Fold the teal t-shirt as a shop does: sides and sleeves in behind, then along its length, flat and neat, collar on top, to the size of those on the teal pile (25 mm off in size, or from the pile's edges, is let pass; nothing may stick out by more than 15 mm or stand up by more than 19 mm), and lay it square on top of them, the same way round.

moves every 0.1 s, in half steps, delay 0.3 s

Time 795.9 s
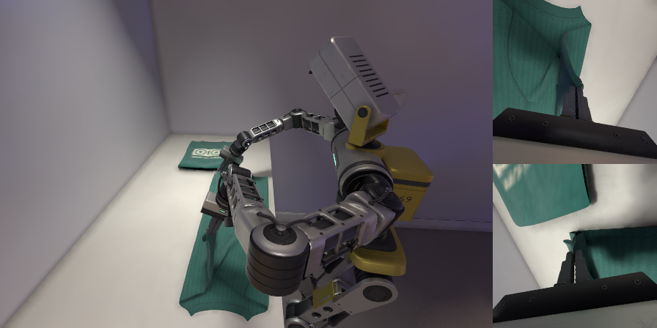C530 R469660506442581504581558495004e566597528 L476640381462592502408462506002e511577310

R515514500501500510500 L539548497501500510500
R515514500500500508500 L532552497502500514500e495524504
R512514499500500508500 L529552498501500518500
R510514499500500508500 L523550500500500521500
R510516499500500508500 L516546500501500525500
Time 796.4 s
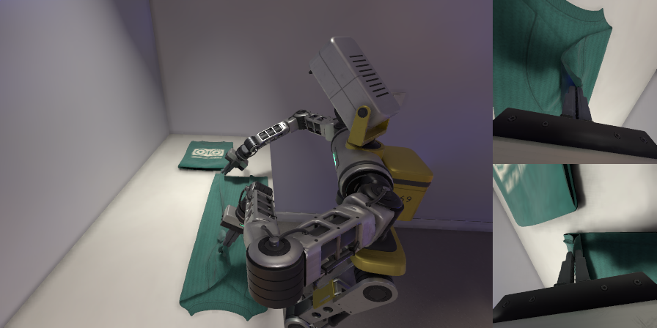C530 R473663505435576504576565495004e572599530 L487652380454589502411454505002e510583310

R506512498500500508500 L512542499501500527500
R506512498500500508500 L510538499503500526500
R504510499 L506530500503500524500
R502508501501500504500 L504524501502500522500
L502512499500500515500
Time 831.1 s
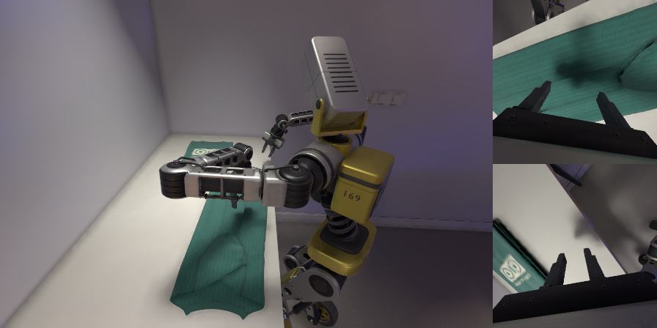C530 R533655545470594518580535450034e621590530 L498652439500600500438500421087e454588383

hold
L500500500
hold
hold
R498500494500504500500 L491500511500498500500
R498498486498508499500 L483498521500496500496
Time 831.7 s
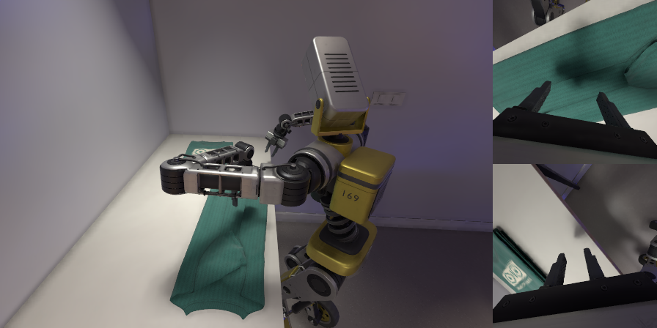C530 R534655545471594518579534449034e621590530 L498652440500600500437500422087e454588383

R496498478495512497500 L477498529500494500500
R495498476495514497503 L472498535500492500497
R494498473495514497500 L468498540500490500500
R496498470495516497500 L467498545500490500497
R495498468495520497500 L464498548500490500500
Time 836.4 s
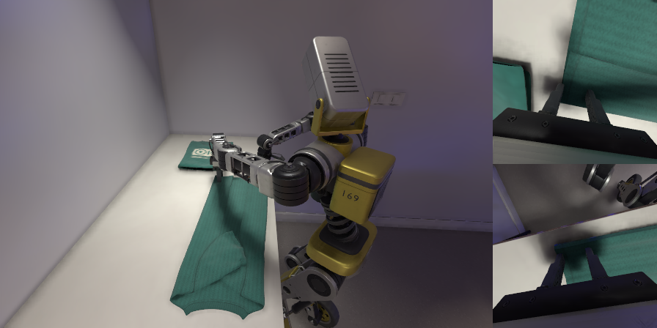C530 R523670499500600500493500400040e586600530 L468671504500600500494500400042e486602436

R500504500 L500508500
R500504500
hold
R500504500500500500497 L499508498500500500495
R499504498 L501506496
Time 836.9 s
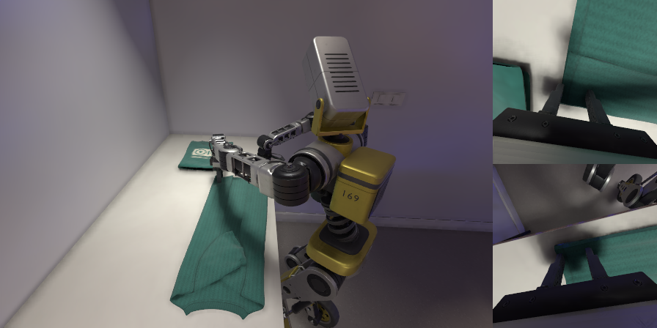C530 R523671499500600500493500400040e586601530 L468671504500600500493500400042e487602436

R499504496500500500495 L500506494500500500495
R498504494 L500506492
R500504494500500500495 L498506492498500501495
R500506492 L498508492
R500506494500500500495 L498508492498500501495
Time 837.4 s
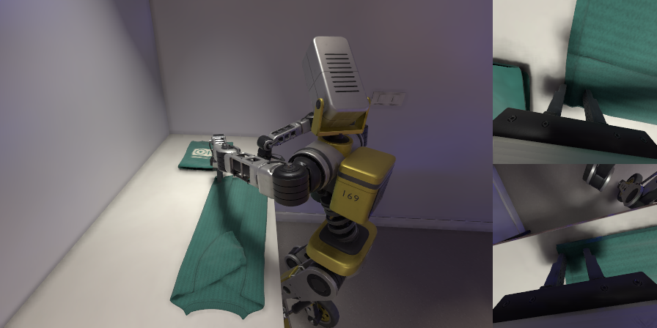C530 R523671498500600500493500400033e586601530 L469671504500600501493501400033e484602434

R500506492 L499506490
R500506494498500501495 L499508490498500501495
R500506494 L497508490
R500506494499500498495 L497506490498500499495
R500506492 L497506490
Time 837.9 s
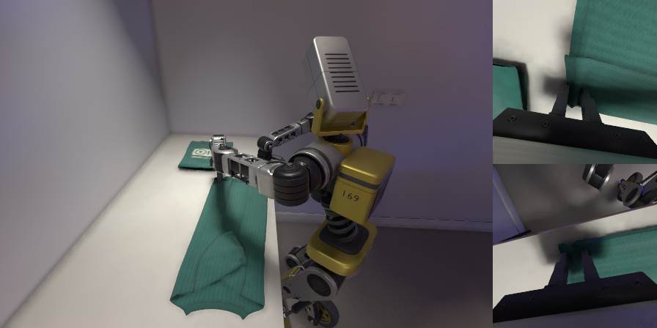C530 R523671496499600500493500400019e585601529 L469671502499600500493500400019e482602432

R500506492498500499495 L497508490500500500495
R500506494498500501500 L499506490
R500506494500500500497 L500506492498498501497
L498508494
R501506498498500499497 L499508496498500499497
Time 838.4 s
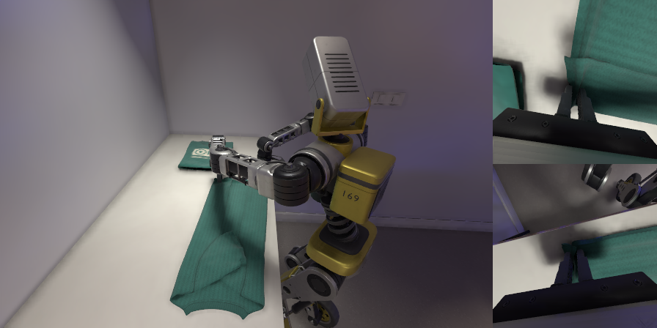C530 R522671495499600500493500400011e584601529 L468671500499600501493501400012e479602430

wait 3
L499508496498500501497
L499508496498500501505
L499508496498500501505
hold
hold
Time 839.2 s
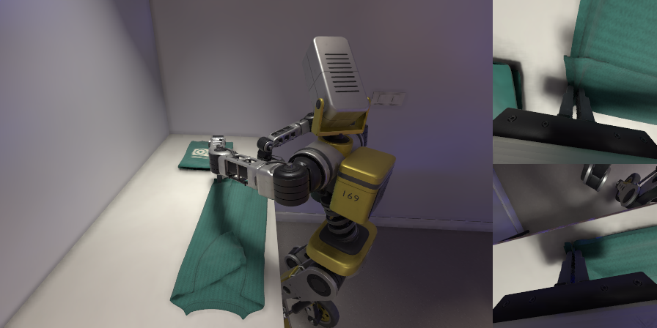C530 R522671494499600500493500400003e584601529 L468671500499600500493500400008e479602430

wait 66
R501500498 L499500496
R501490498 L498492494
R501480496 L498480494
R499470496 L498470494
R499466496 L498464494499500498500
R499464496 L498464494
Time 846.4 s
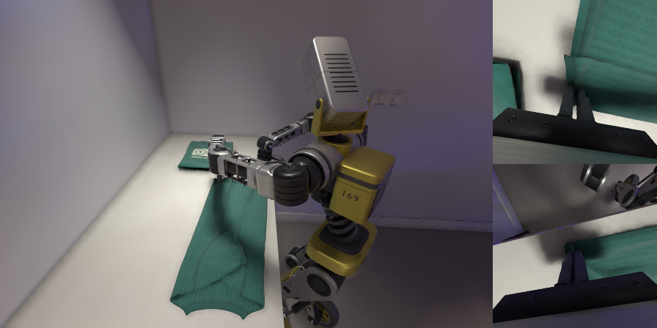C530 R522669494500600499493499400003e584601529 L468669499499600500493500400008e478601429

R499464496 L499466496
R501468496501500498500 L499468496
R499474496 L499474496
R499480496 L499480496
hold
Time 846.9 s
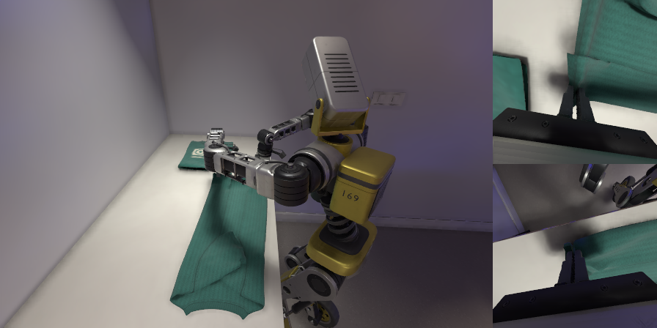C530 R522660493500600500493500400003e584596530 L468660498500600500493500400008e475597427

R500498500 L500496500
hold
hold
R500500500
hold
R499496498 L499496498501500502500
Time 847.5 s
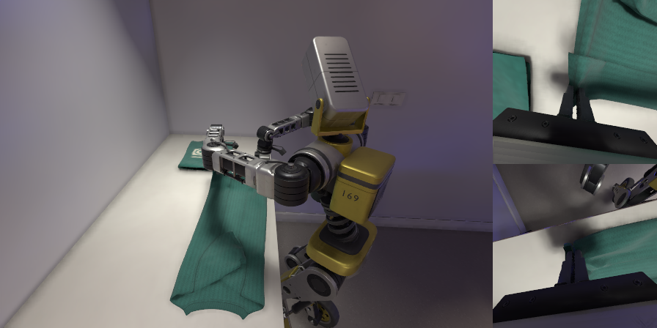C530 R522657492501600500493500400003e583595530 L468657498500600499493499400008e474595426

R497488497501498502500 L499490498501500504500
R496480495 L499482496502500506500
R498476494 L500476492
R500472492 L497472490
R499468488 L497468488500500500500e487474485
R498466486 L498466486e485472483
R500464484e487476497 L497462482501500502500e482476480
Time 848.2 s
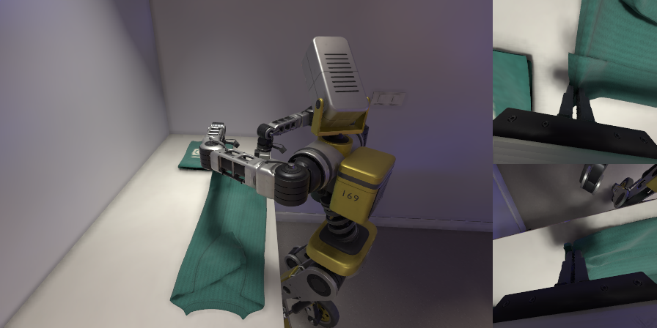C530 R522652491500600500494500400003e583593530 L467652496497600500493500400008e471593424

R498460480e484474496 L498460480501500502500e483482476
R497458476502500499500 L497456476501500502500
R496458472 L497458474501500502500
R498454469 L496456470501500502500
R497454466 L497454466502500501500
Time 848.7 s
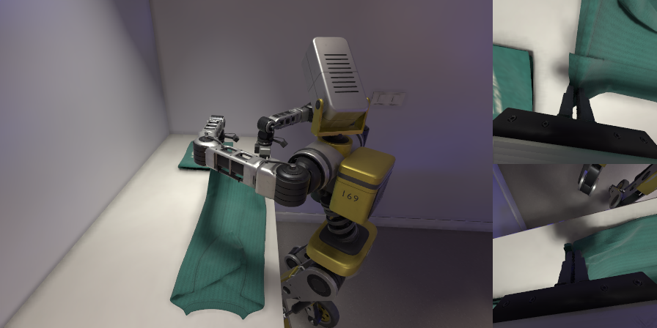C530 R521643487500600500494500400003e579587529 L467643492496600501493501400008e467586418

R495454462502500499500 L497452461502500501500
R496456457 L496456455501500502500
R497456453502500499500 L495456454501500504500
R497458451 L495458452
R494460448502500499500 L494460448502500501500e483476449
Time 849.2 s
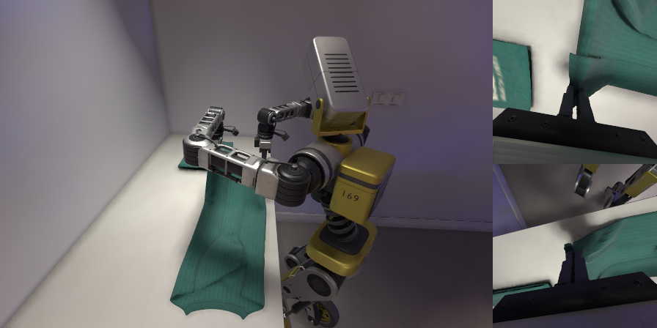C530 R520631477500600502494502400003e571581525 L466631483494600503493503400008e461581408

R495462445 L495464445502500501500
R494464443502500499500 L494464443503500503500
R496468443502500499500 L494468443
R496472441502500499500 L494470441501500502500
R494474441502500501500 L496476441501500502500
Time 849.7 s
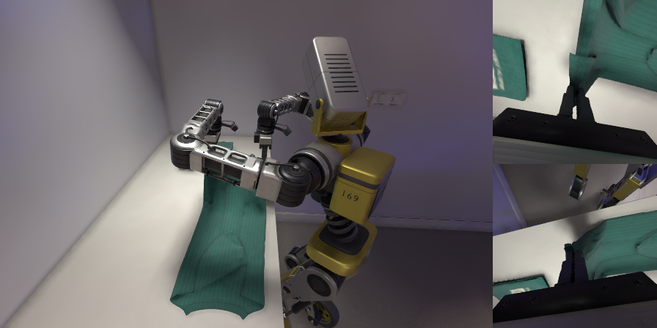C530 R519620463500600504494504400003e561573518 L465620469491599505493505400008e457575394

R494478443502500501500 L496478441502500501500
R494480443502500499500 L494480443502500501500
R497484445502500499500 L495484445502500501500
R497488447502500499500 L496486447502500501500
R496490449502500499500 L494488450503500503500
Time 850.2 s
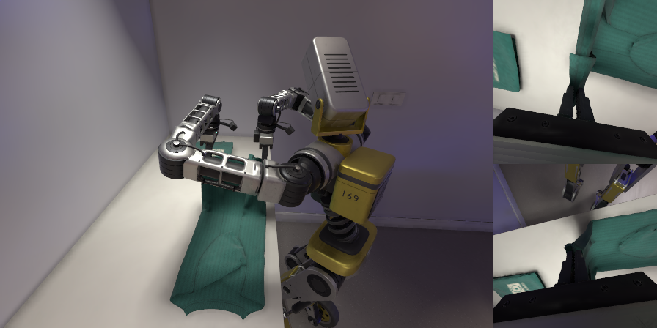C530 R518613448500600506494506400003e550566506 L463613453489599508493507401008e455574378

R495490454502500499500 L495492454
R496492457502500501500e482478459 L496494457
R497496461502500501500e491466461 L497496461502498501500
R497498466e494468464 L497496466
R498498469502500499500e493482469 L498498469
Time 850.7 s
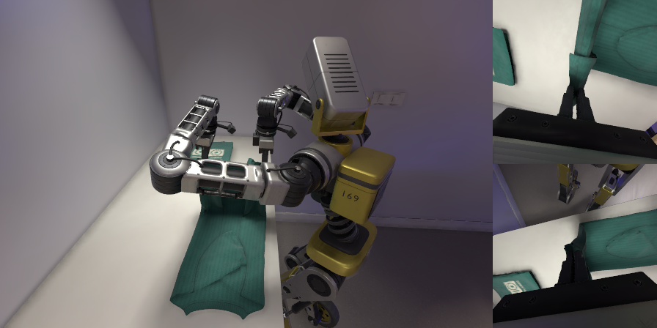C530 R517609433500600509494509401003e544561495 L462610438487599510492509401008e456575365

R497498476e490492474 L497500476500500500500
R499500482 L498500484
L500498492
hold
L500500500
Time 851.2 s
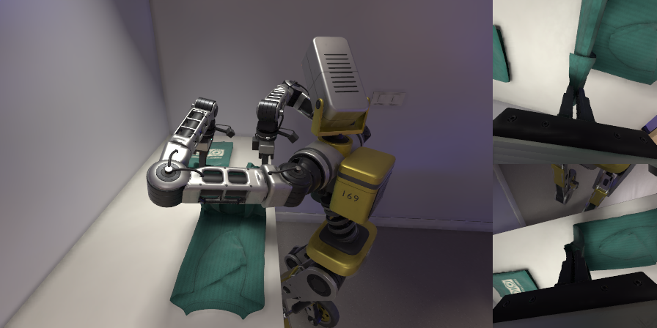C530 R516609426501599511494511401003e542556487 L461609431486598512493511401008e457576357

hold
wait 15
L501500502 B500500501
B500500502
L499500502501502502500 B500500503
R501498502 L499500504 B500500504
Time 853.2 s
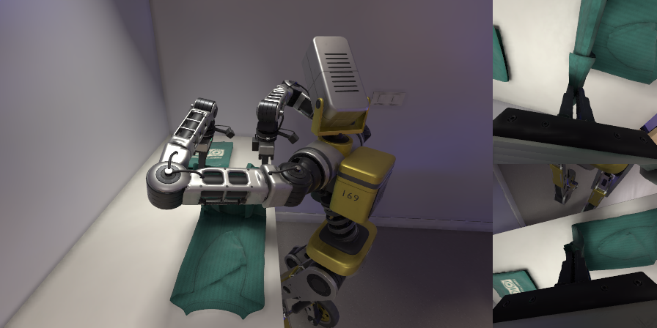C530 R516609425500599510494510401003e542557487 L461609431486598511493511401008e457576356

R501498504500502500500 L502500506 B500500505
R501500504 L502500506 B500500506
R501500504500502500500 L502500508500502500500 B500500508
R501500504500502500500 L503500510 B500500509
R502500506500504500500 L501500512500504500500 B500500510
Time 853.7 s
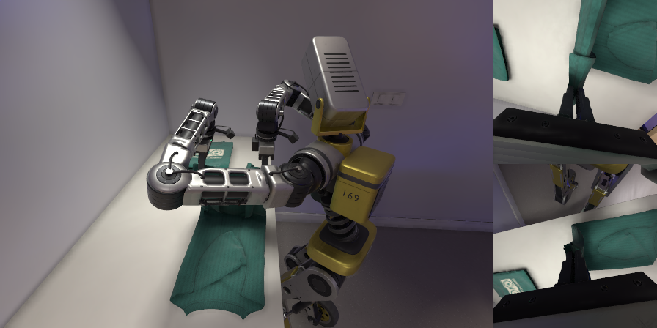C530 R516609425500599510494510401003e541556487 L461609430485598511494511401008e458576355

R502500508500504500500 L502500514 B500500511
R503500510500504500500 L504500515502504499500 B500500512
R503500510500504500500 L504500515502504499500 B500500513
R503500510502504499500 L503500518500506500500 B500500514
R503500510502506499500 L503500520500506500500 B500500515
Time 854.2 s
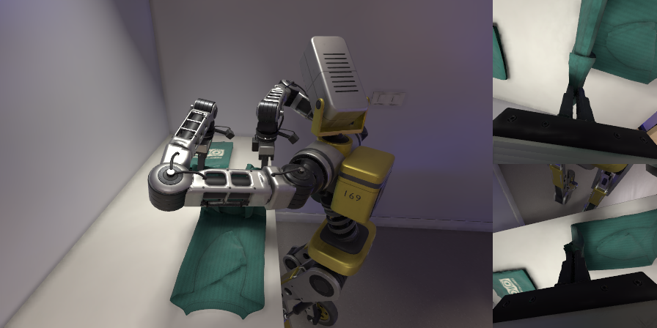C530 R516609424500599510495510401003e538556487 L461609429485598512495511401008e459576354

R503500512500506500500 L504500522500506500500e497492519 B500500516
R503500512500506500500 L505498524500506500500e498488521 B500500517
R504500513500506500500 L505498526500506500500 B500500518
R504500513500506500500 L503500526500506500500 B500500519
R504500513500508500500 L504500528500506500500 B500500520
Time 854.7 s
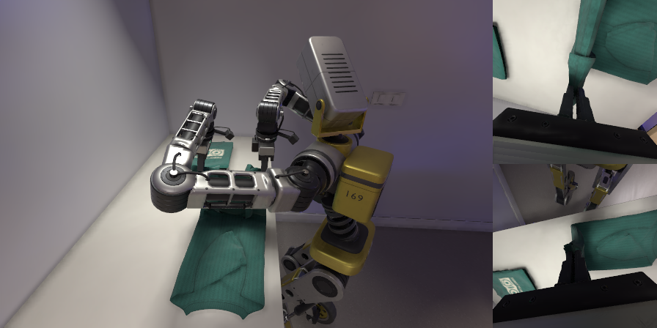C530 R516609424500599511496511401003e535556487 L461609428485598511495511401008e461574352

R504500515500508500500 L504500530500508500500 B500500520
R505500517500508500500 L507500531500508500500 B500500521
R505500517500508500500 L507500533500508500500 B500500522
R505500517500508500500 L507500533500508500500 B500500522
R505500517500508500500 L505500534500508500500 B500500523
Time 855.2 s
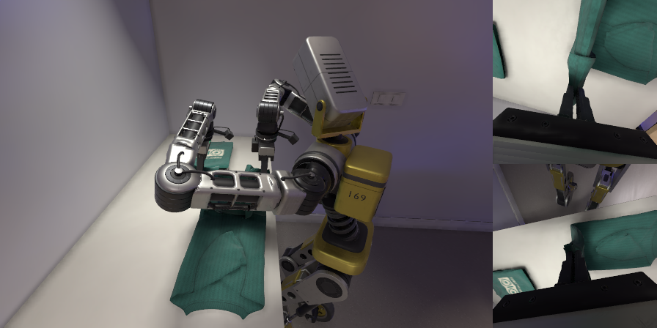C530 R515609424500599511497511401003e531556488 L460609427485598511496511401008e464573351

R505498517500508500500 L505500534500510500500 B500500523
R505500517500508500500 L506500536502510501500 B500500524
R505500519500510500500 L506500538502510501500 B500500524
R505500519500510500500 L506500538500508500500 B500500525
R505500519502510499500 L506498538500508500500 B500500525
